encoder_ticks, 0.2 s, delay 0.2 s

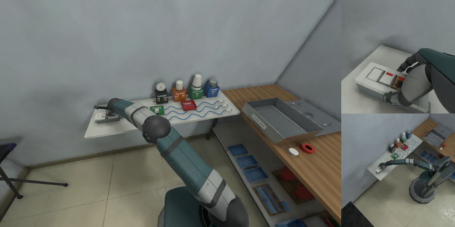R joints -49 57 53 22 47, 566 641 49, -13 52 -84, 97 24 0, 33, tips 16 14 124, 16 79 125, 6 44 65. Torso joints 489. Base. Camera 21 176 623, 71 3 -71, 4 -100 0
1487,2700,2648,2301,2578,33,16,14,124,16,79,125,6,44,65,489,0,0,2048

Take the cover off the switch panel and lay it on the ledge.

1487,2688,2648,2312,2578,18,19,59,109,21,35,109,6,45,63,489,0,0,2048
